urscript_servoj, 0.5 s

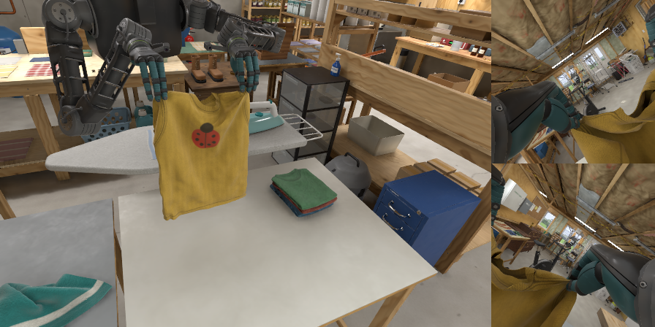R joints 23 13 -28 135 -23 -92 32, 532 -159 472, 56 -12 -82, 80 -17 57, 0, tips 15 40 125, 21 51 126, 5 47 126, -12 47 122. L joints 71 45 -71 119 21 -56 63, 600 52 474, 54 -22 -81, -76 30 -58, 0, tips 15 -39 125, 22 -50 126, 3 -47 126, -13 -47 122. Torso joints 510. Base. Camera 1173 -431 740, -61 54 -57, 63 77 5
servoj([0.4043, 0.2188, -0.4810, 2.3514, -0.3933, -1.6004, 0.5651]) # right
rq_move(255) # right
set_thumb([0.015, 0.040, 0.125]) # right
set_index([0.021, 0.051, 0.126]) # right
set_middle([0.005, 0.047, 0.126]) # right
set_ring([-0.012, 0.047, 0.122]) # right
servoj([1.2391, 0.7871, -1.2413, 2.0745, 0.3625, -0.9719, 1.1039]) # left
rq_move(255) # left
set_thumb([0.015, -0.039, 0.125]) # left
set_index([0.022, -0.050, 0.126]) # left
set_middle([0.003, -0.047, 0.126]) # left
set_ring([-0.013, -0.047, 0.122]) # left
set_torso([0.510])
set_base([0.000, 0.000, 0.0000])

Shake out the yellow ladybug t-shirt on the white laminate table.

servoj([0.4095, 0.2125, -0.4886, 2.3434, -0.4007, -1.6009, 0.5681]) # right
set_thumb([0.021, 0.081, 0.101]) # right
set_index([0.018, 0.024, 0.111]) # right
set_middle([0.005, 0.034, 0.118]) # right
servoj([1.2373, 0.7939, -1.2393, 2.0773, 0.3622, -0.9718, 1.1047]) # left
set_thumb([0.021, -0.080, 0.101]) # left
set_index([0.018, -0.025, 0.112]) # left
set_middle([0.005, -0.034, 0.118]) # left
set_ring([-0.013, -0.048, 0.122]) # left
set_base([0.000, 0.000, -0.0019])
